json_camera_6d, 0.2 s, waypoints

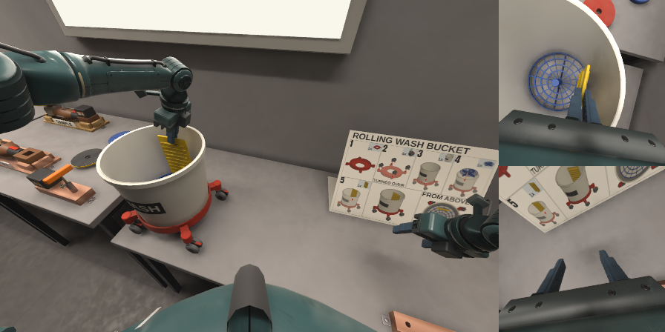R 428 186 490, 0 40 92, 89 42 -18, 64. L -245 -88 594, -33 63 71, 29 -64 71, 5. Base. Head 0 42. Camera 630, 0 -74 -67
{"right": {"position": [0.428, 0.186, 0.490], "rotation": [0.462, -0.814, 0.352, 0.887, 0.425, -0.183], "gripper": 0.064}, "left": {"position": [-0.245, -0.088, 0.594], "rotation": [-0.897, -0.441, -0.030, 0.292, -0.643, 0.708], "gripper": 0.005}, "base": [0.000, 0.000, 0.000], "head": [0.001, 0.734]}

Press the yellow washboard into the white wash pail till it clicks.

{"right": {"position": [0.428, 0.186, 0.490], "rotation": [0.462, -0.814, 0.352, 0.887, 0.425, -0.183], "gripper": 0.064}, "left": {"position": [-0.245, -0.086, 0.596], "rotation": [-0.898, -0.439, -0.028, 0.292, -0.643, 0.708], "gripper": 0.030}, "base": [0.000, 0.000, 0.000], "head": [0.001, 0.732]}
